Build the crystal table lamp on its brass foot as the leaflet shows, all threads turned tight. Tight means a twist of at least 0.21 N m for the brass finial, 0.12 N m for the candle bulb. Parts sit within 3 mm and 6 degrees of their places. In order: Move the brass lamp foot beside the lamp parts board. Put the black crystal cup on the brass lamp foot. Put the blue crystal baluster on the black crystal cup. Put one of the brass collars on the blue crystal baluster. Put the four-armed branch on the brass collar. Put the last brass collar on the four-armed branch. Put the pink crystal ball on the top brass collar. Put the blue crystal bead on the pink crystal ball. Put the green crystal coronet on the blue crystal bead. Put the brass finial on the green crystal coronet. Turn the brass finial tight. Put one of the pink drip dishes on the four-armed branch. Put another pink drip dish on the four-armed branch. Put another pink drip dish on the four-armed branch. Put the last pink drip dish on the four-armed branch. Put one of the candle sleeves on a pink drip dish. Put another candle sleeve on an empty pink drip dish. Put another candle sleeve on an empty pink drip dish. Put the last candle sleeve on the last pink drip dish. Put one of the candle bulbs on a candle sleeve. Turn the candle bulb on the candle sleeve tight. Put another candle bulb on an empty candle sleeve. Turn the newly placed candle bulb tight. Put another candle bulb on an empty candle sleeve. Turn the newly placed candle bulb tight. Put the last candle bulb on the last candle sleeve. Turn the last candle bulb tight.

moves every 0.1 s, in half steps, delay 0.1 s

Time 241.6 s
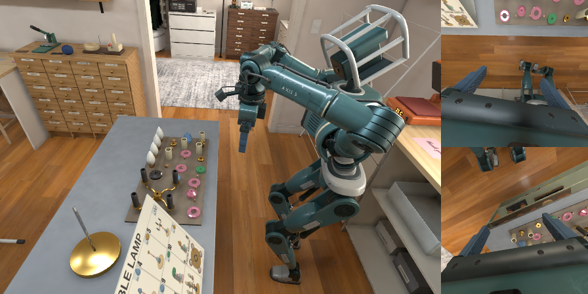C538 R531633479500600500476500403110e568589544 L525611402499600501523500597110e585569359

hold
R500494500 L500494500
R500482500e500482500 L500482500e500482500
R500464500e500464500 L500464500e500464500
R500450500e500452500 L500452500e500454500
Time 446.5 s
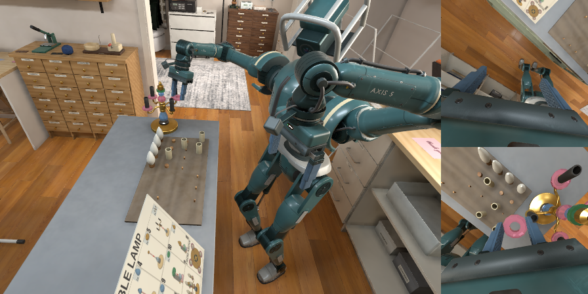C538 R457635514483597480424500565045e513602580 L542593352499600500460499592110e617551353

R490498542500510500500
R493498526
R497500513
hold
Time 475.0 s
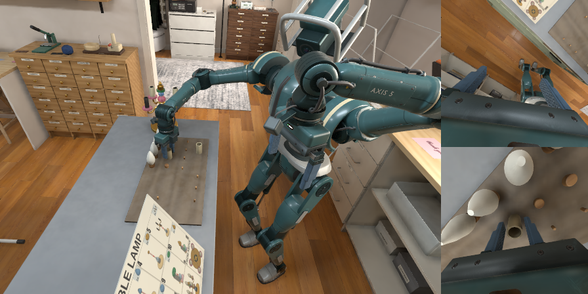C538 R451685467500600500547500588035e485621533 L542593352499600500460499592110e617551353

R500500500
hold
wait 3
R500492500
R500480500
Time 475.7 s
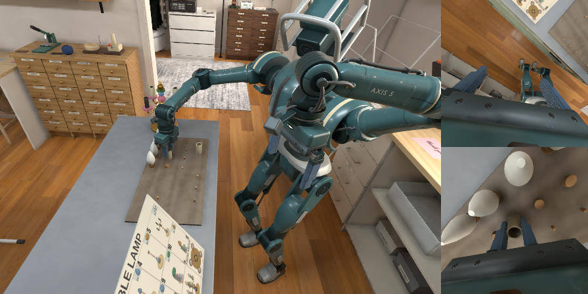C538 R451685467500600500547500588026e485620533 L542593352499600500460499592110e617551353

R500460500
R501444504
R499428521500494500500
R497420544500488500500
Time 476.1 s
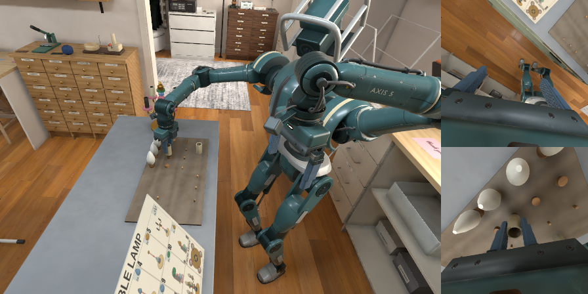C538 R451676468500600500547500588026e485616536 L542593352499600500460499592110e617551353

R492424566500478500500
R490434579502470499500
R482436585502464499500
R475436589500464500500
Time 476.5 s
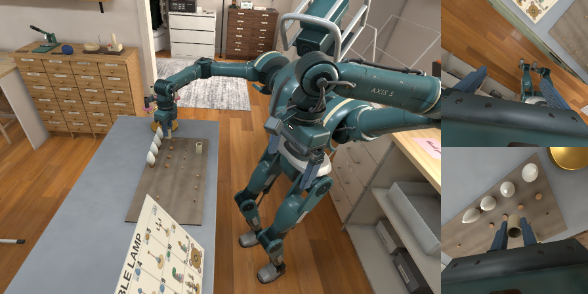C538 R449660482500600500531500595026e488609548 L542593352499600500460499592110e617551353

R468436586500466500500
R461436584500464500500
R451434579500464500500
R445436574500464500500
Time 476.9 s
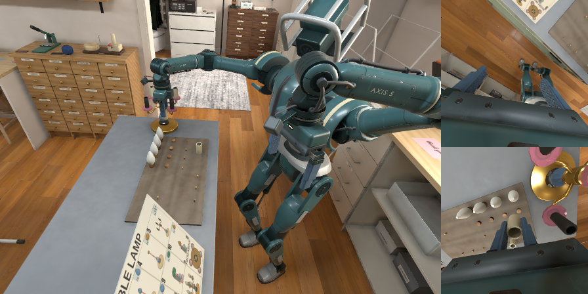C538 R442647500500600499505501600026e492604556 L542593352499600500460499592110e617551353

R440440565503466500500
R438446560501466502500
R445458546501472502500
R454470535501478502500
